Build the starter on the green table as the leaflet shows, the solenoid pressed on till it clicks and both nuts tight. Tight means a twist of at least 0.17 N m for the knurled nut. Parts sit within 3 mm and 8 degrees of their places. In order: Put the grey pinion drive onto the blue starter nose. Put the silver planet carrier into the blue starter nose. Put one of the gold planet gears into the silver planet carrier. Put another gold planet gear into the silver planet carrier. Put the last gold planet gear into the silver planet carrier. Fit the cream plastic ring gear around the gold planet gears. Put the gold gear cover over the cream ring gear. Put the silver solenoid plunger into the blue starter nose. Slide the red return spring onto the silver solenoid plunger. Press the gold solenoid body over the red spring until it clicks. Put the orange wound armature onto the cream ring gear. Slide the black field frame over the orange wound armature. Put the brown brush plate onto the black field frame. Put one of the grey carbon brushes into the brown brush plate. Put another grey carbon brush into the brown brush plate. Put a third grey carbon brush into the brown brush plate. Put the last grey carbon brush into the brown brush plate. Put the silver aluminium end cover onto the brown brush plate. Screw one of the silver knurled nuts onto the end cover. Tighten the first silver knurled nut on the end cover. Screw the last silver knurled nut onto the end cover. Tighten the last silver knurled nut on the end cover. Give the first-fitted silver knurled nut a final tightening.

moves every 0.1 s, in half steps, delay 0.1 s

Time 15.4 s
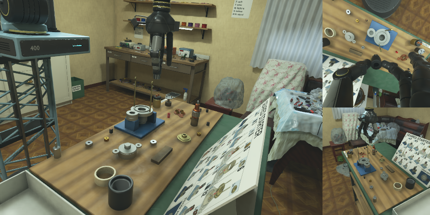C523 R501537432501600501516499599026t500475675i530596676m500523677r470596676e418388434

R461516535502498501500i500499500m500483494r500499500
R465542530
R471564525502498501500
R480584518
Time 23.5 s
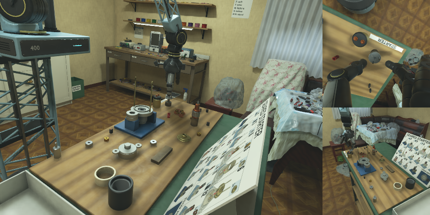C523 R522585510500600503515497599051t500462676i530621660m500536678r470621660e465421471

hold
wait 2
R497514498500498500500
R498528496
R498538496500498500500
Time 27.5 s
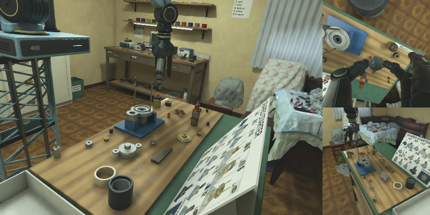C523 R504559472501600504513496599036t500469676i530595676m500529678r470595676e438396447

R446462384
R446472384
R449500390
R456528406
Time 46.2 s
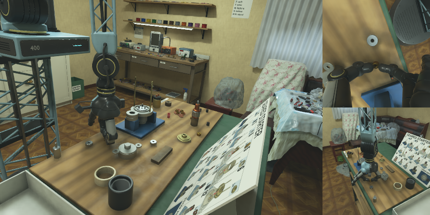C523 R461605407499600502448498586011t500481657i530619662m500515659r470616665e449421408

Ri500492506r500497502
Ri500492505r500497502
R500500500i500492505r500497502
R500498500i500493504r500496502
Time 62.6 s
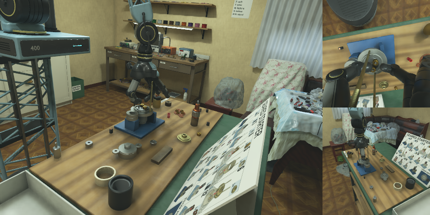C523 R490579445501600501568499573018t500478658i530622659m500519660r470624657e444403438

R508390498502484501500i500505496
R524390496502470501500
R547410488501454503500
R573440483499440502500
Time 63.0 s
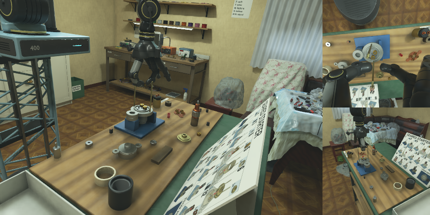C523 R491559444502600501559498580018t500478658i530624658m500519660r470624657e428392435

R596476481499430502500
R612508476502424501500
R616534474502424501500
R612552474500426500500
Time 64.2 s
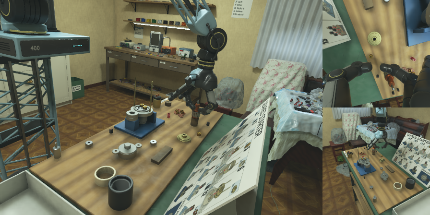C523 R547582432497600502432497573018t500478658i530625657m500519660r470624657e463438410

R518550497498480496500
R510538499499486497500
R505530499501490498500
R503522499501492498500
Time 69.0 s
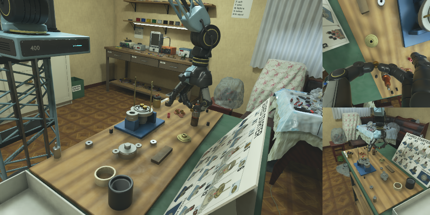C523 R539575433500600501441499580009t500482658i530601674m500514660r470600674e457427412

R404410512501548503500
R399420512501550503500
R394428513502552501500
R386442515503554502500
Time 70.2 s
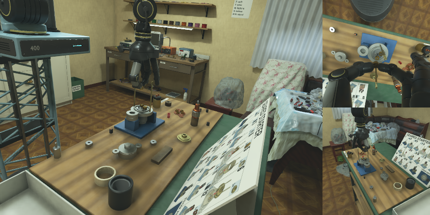C523 R487564440501600502535498594009t500482658i530601674m500514660r470600674e430394432

R498540499
R500520500
R500512500
hold
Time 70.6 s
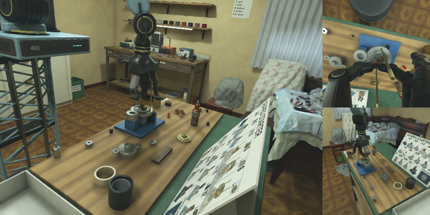C523 R487574440500600502536499593009t500482658i530601674m500514660r470600674e438400431

hold
hold
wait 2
R496516500
R493532500
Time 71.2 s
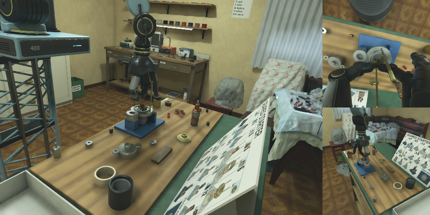C523 R487575439500600501536499593009t500482658i530601674m500514660r470600674e438400432

R494536499
R498526499
R498516499
R500510500
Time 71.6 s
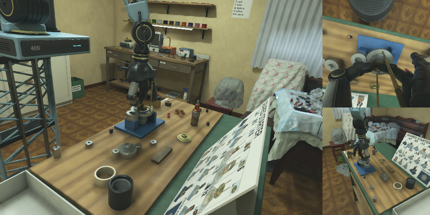C523 R486581439500600501536499593009t500482658i530601674m500514660r470600674e443404432

hold
hold
hold
Rt500502499m500497499
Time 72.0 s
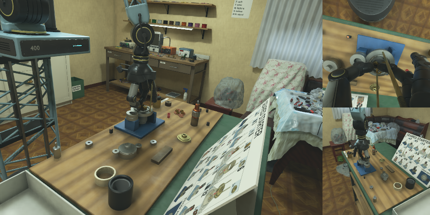C523 R486582439500600501536499593009t500482658i530601674m500514660r470600674e444405432

Rt500500499m500499500
Rt500499500m500501500
hold
Rt500498500m500502500
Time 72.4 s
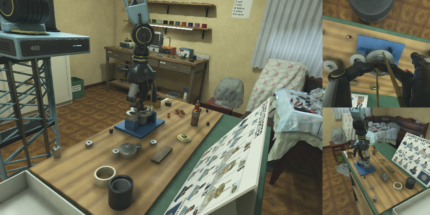C523 R486582439500600501536499593009t500482658i530601674m500514660r470600674e444405432

Rt500496500i500511494m500505500r500511494
Rt500497500i500516490r500516490
Ri500516489r500516490
Ri500512491r500514490
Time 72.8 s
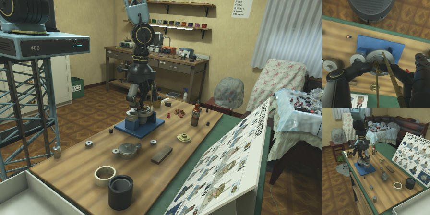C523 R486582439500600501536499593017t500479658i530612667m500519660r470611667e444405432

Ri500509492r500510492
Ri500507494
Rr500502498
R500488500r500505496
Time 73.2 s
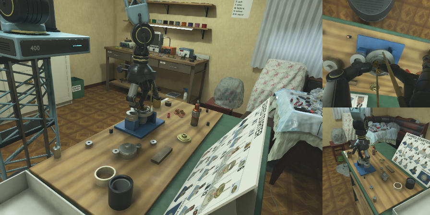C523 R486582439500600501536499593018t500478658i530623658m500519660r470621661e444405432

R500466500r500505496
R498432499
R498400499r500501499
R498380499
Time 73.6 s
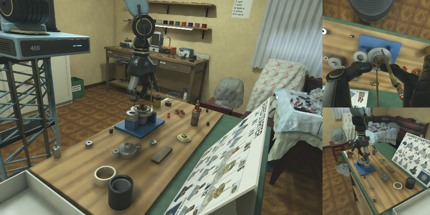C523 R486573439501600501536499593018t500478658i530624657m500519660r470624658e438400432

R499374502
R499390502
R500414500
R500448500
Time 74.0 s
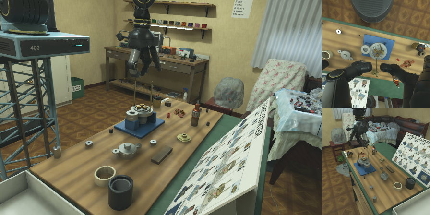C523 R486549440501600501536499593018t500478658i530624657m500519660r470623658e418387434

R502476501
hold
hold
hold
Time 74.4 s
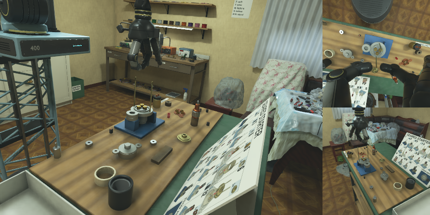C523 R486544440500600501536499593018t500478658i530624657m500519660r470623658e413385436

Rt500497503m500503503
Rt500483514m500518513
Rt500460521m500543520
Rt500443516m500558515
Rt500445505m500551504
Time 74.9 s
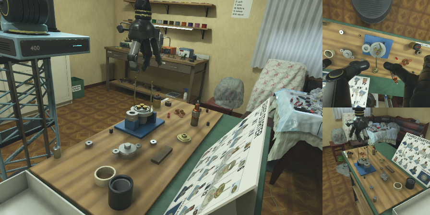C523 R486544440500600501536499593051t500464671i530624657m500538674r470623658e413385436

Rt500467499m500530498
Rt500484497m500514497
Rt500492498
hold
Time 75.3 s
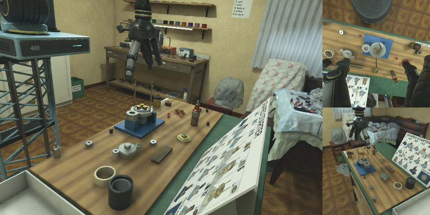C523 R486544440500600501536499593152t500412677i530624657m500588679r470623658e413385436

R499494490t500500499m500496500
R496484472t500506499m500493500
R490488443500502500500t500509499m500490500
R486508410500508500500t500510499m500490499
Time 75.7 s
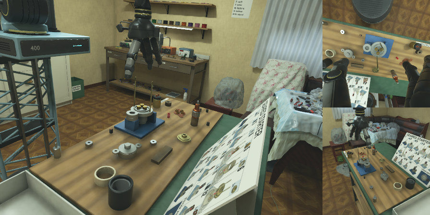C523 R486543437500600501536499593151t500412677i530624657m500586678r470623658e412384435

R485534386500516500500t500510500m500490500
R482550375500522500500t500508500m500490500
R479558375498524499500t500507500m500489500
R480564378498526499500t500506500m500488500
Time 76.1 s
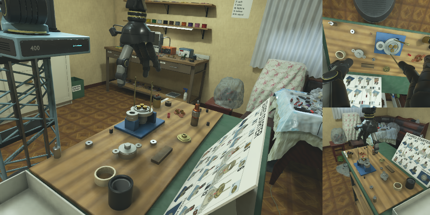C523 R483548416500600502545498589127t500423676i530624657m500573678r470623658e412387426

R482568379497528501500t500506500m500488500
R483572380497530501500t500507500m500489500
R482574382497530501500t500508499m500489500
R482576386497530501500t500509499m500489500
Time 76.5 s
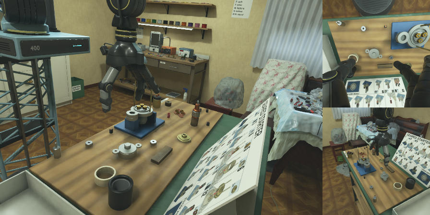C523 R479562392500600502561499579106t500430676i530624657m500559678r470623658e418396411

R484580387498530499500t500509500m500488500
R485586393498530499500t500509500m500495500
R485584405497530501500t500509500m500495500
R489576428496526500500t500510500m500497500
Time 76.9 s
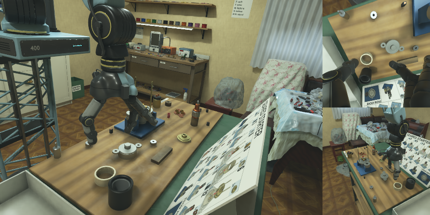C523 R475578369500600502577499564084t500439676i530624657m500546678r470623658e423409396

R496558453497520498500t500509500
R497540475497512498500t500510500m500498500
R500524488498508499500t500501500i500499501m500495500r500501499
R501516498t500503500i500493506m500491499r500497502
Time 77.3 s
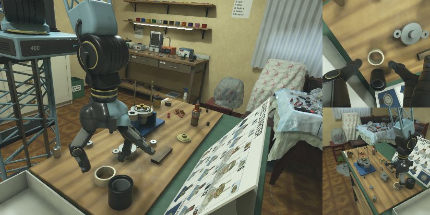C523 R474591357500600501585500552071t500450676i530624657m500544678r470623658e428420387

Rt500502500i500501500m500501500r500501498
R500502500i500501499m500501500
R500500500t500503500i500504497m500505501r500503497
Rm500502500
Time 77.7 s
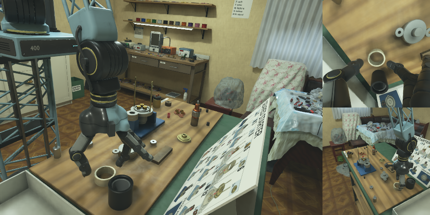C523 R474593357500600500586500550065t500452676i530623658m500541678r470619662e429421387

Rr500503497
Rr500504497
hold
hold
R502518504r500505496
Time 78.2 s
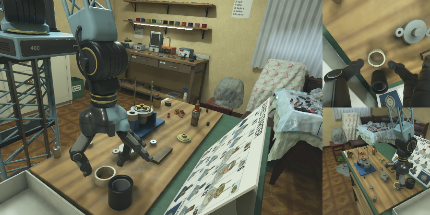C523 R474593357500600500586500550065t500454676i530625657m500543678r470619662e429421387

R503534507r500505496
R503538507
R502528501
R498518499r500502498
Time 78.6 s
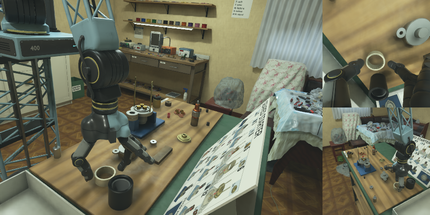C523 R474599358500600500586500550065t500454676i530625657m500543678r470623658e432425386

R498512499
R500504500
hold
hold
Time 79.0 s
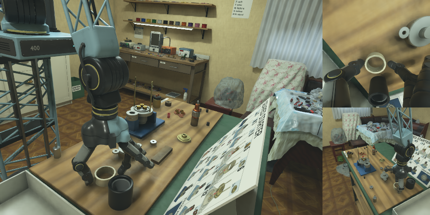C523 R474601358500600500586500550065t500454676i530625657m500543678r470623659e433427385

Rr500503497
Rt500502500m500498500r500502498
Rt500505500m500495500
Rt500505500
Rt500505500m500495500
Rt500505500m500495500
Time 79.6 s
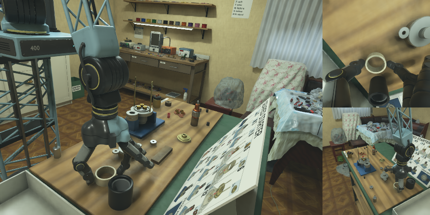C523 R474601358500600500586500550058t500458676i530625657m500539678r470622660e433427385

Rt500505500m500495500
Rt500503499m500496499
Rt500507498i500496503m500489497r500499500
Rt500511497i500493506m500482495r500495504
Rt500512497i500493506m500482495r500492506
Rt500512498i500492506m500481496r500494505
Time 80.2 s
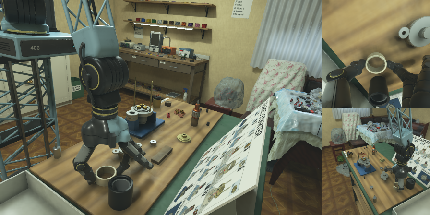C523 R474601358500600500586500550053t500460676i530621660m500536678r470617663e433427385

Ri500492506r500496503
Ri500492506r500498501
Ri500492505
Ri500492505
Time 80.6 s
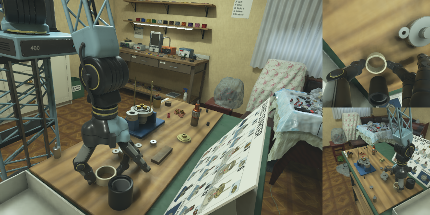C523 R474601358500600500586500550052t500461676i530611668m500536678r470609670e433427385

R500496500i500492505r500496502
R499482502i500492504r500494503
R501462505500496500500
R504436521500488500500i500496502r500494503
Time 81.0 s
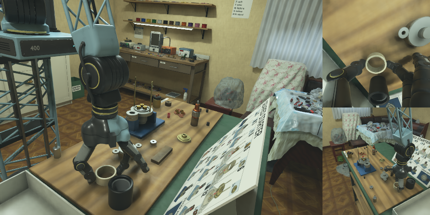C523 R474600358500600500586500550052t500461676i530603673m500536678r470605672e433426385

R509418540500480500500i500495502r500494503
R511404563500476500500
R516398578500474500500r500495502
R517396587501474503500
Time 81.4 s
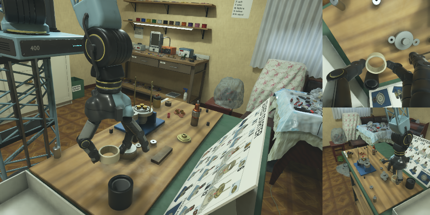C523 R476585365501600500580500561052t500461676i530596676m500536678r470598675e427414393

R519400593501474503500
R518404597502474501500
R519408600502474501500
R521412604502474501500
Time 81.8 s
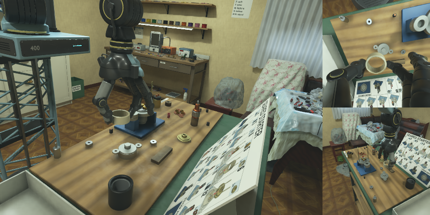C523 R479564384500600499567500574052t500461676i530595676m500536678r470595676e419398409

R523416609502472501500
R522422614502472501500
R521430616502470501500
R525444622502468501500
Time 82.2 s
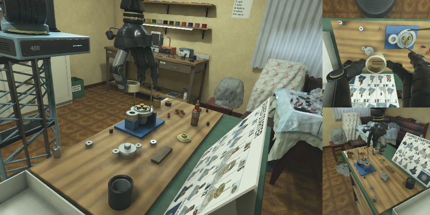C523 R483546406500600499551501586052t500461676i530595676m500536678r470595676e411388424

R526464628502466501500
R526506623502464501500
R523550609502464501500
R517594573502472501500
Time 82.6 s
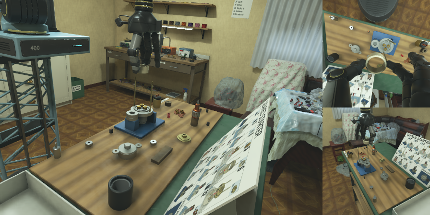C523 R488539431500600499529501596052t500461676i530595676m500536678r470595676e410384434

R509616543502480501500
R501610517503490499500
R500590504
R499560497
